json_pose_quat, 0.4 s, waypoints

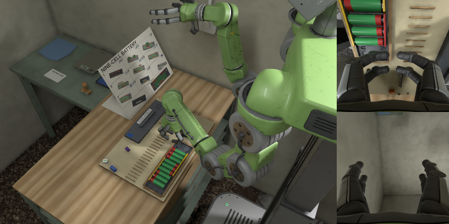R 612 -181 549, 98 0 -18, 0 100 0, 126, tips 18 -74 147, 18 74 147, -18 74 147, -18 -74 147. L 451 21 53, -1 0 -100, 100 0 -1, 14, tips 18 15 131, 18 -15 131, -18 -15 130, -18 15 131. Base. Camera 51 703 1120, 35 -57 -75, -85 -52 0
{"right": {"position": [0.612, -0.181, 0.549], "rotation": [0.641, 0.000, 0.767, -0.002], "gripper": 0.126, "thumb": [0.018, -0.074, 0.147], "index": [0.018, 0.074, 0.147], "middle": [-0.018, 0.074, 0.147], "ring": [-0.018, -0.074, 0.147]}, "left": {"position": [0.451, 0.021, 0.053], "rotation": [0.004, -0.707, -0.707, 0.002], "gripper": 0.014, "thumb": [0.018, 0.015, 0.131], "index": [0.018, -0.015, 0.131], "middle": [-0.018, -0.015, 0.130], "ring": [-0.018, 0.015, 0.131]}, "base": [0.000, 0.000, 0.000]}

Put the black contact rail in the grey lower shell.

{"right": {"position": [0.613, -0.183, 0.549]}, "left": {"position": [0.483, -0.080, 0.051], "rotation": [0.001, -0.707, -0.707, -0.001], "middle": [-0.018, -0.014, 0.130]}}
